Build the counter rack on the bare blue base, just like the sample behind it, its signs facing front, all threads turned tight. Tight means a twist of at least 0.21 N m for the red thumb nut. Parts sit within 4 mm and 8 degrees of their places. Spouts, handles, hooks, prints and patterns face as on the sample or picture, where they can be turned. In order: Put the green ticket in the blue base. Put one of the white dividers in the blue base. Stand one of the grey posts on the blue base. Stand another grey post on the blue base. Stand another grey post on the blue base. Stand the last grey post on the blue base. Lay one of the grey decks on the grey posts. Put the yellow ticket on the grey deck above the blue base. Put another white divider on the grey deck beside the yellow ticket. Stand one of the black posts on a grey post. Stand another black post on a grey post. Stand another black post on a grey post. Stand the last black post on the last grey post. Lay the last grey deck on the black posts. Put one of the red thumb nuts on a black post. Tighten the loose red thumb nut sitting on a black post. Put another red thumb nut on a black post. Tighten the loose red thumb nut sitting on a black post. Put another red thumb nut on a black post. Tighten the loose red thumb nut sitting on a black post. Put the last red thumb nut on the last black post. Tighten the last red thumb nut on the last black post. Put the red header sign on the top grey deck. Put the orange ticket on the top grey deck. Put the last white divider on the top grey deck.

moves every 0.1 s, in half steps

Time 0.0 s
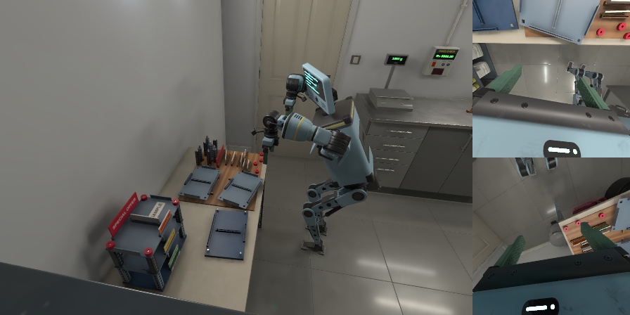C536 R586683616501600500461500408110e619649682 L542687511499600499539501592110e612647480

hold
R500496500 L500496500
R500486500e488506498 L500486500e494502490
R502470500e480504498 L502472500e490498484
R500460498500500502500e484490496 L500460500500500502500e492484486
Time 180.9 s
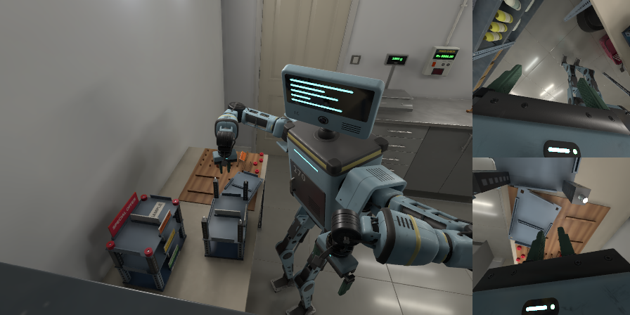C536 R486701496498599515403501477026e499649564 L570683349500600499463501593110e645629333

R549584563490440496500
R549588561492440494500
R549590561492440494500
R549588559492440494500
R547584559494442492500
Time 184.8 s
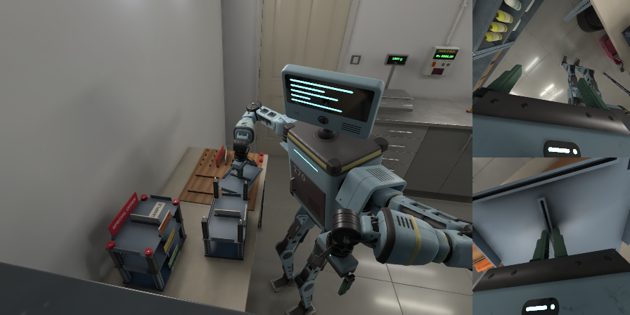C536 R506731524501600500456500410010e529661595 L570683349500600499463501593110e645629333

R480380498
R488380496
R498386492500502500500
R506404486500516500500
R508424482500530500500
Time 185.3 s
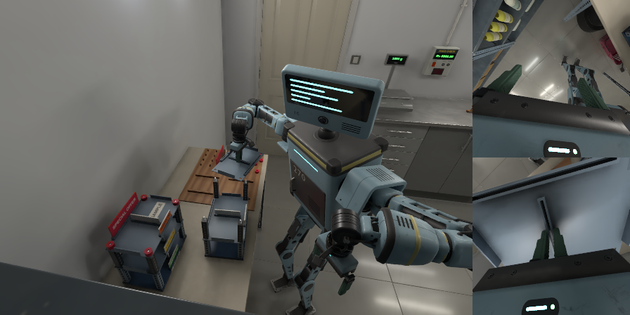C536 R505701522501600500449501414010e529656595 L570683349500600499463501593110e645629333

R498444480500542500500e474478482
R486458478500548500500
R476468472500552500500
R471476466500552500500
R471482462500552500500
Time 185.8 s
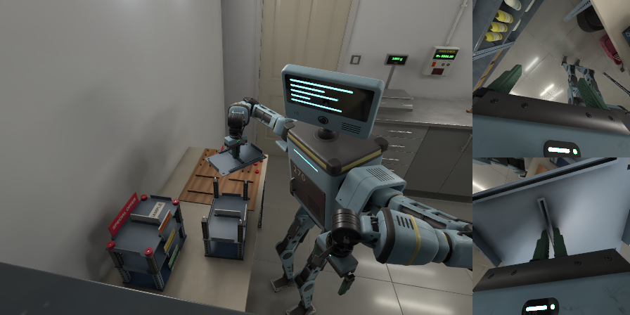C536 R500692515501600501418501443010e520651588 L570683349500600499463501593110e645629333

R475484458500550500500
R481486454500550500500
R485488452498552500500e465480461
R491490452498552500500e469478462
R495490452500552502500
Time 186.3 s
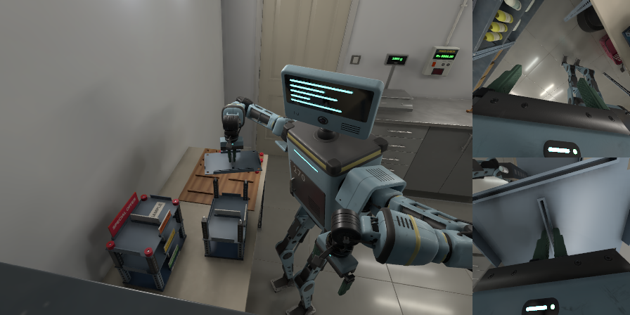C536 R495689502502600501400502494010e509646578 L570683349500600499462501593110e645629333

R499492448500552502500
R499494446500550500500
R503496446500550500500
R505496446500552500500
R503494446498552500500
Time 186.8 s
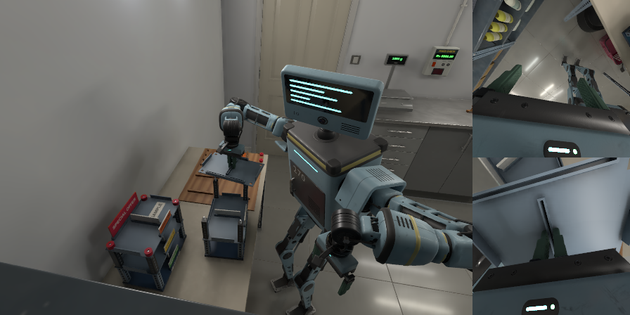C536 R496688487501600501410501543010e501642564 L570683349500600499463501593110e645629333

R503496446498550500500e481478452
R501496446500550500500
R499496446500552500500
R497498446500552500500
R495498446500552500500
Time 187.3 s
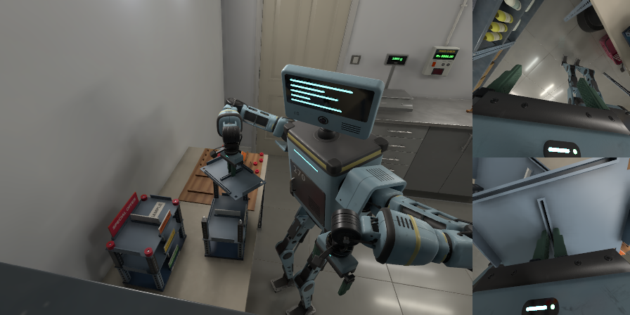C536 R495688472502600501441500581010e496637550 L570683349500600499463501593110e645629333

R493498446500552500500
R491498448500552500500
R489500448498550502500
R489500446498550502500e495484450
R489502446500552500500e497484448
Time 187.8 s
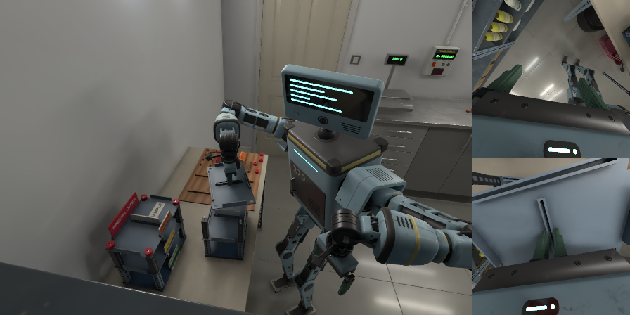C536 R493689457501600500487500599010e493634536 L570683349500600499463501593110e645629333

R487504446500548500500e497492446
R489512450500536500500e495502452
R491522458500522500500e495506458
R494522474
R496512488
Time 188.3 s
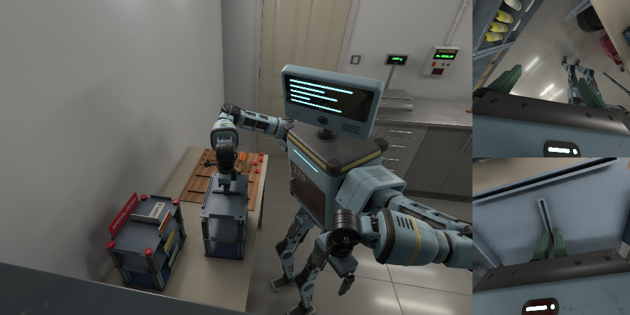C536 R490693446501600501511499599010e492634524 L570683349500600499463501593110e645629333

R500506498
hold
R500498500
hold
R500498500500502500500
hold
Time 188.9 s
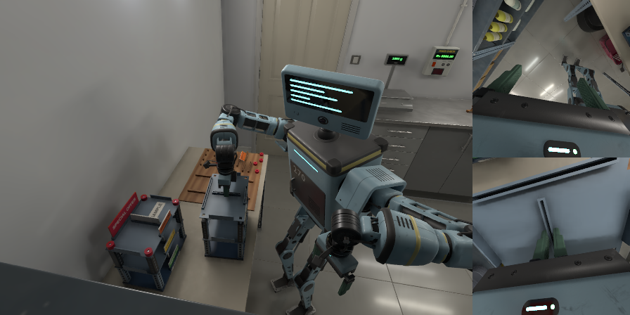C536 R490694446501600500512499599010e492635524 L570683349500600499463501593110e645629333

hold
hold
R502502500
R502506500
R502508500
R500506500
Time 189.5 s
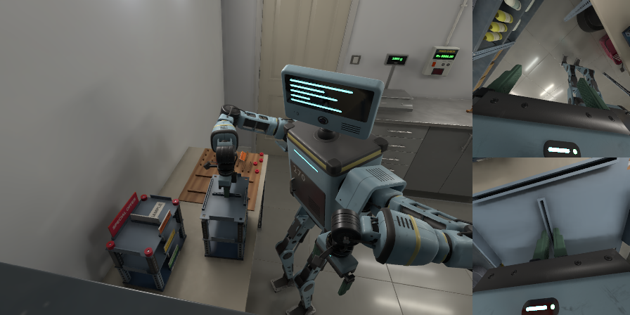C536 R490696446501600500512499599010e492636523 L570683349500600499463501593110e645629333

R500508500
R500508500
R500508500
R500508500
R500508500
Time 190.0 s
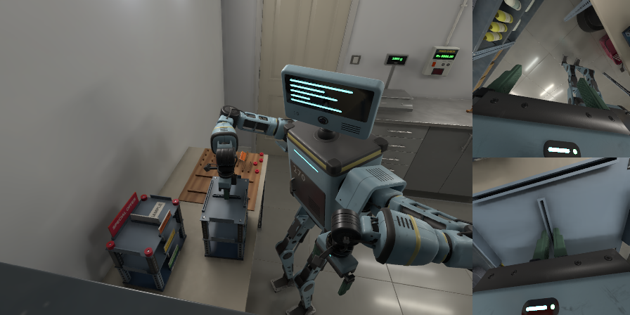C536 R490698446501600500512499599010e491637523 L570683349500600499463501593110e645629333

R500508500
R500508500
R500508500
R500506500
R502506500
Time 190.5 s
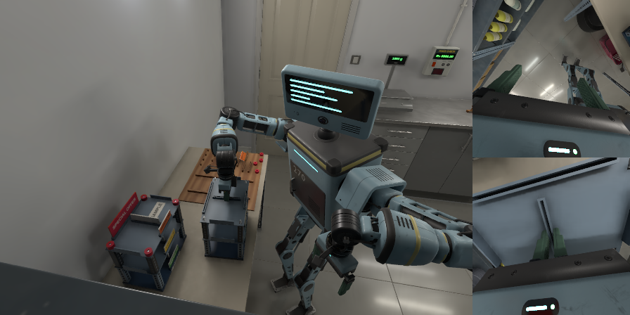C536 R490701446501600500512499599010e491638523 L570683349500600499463501593110e645629333

hold
hold
R500498500
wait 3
R500500500500500500516
hold
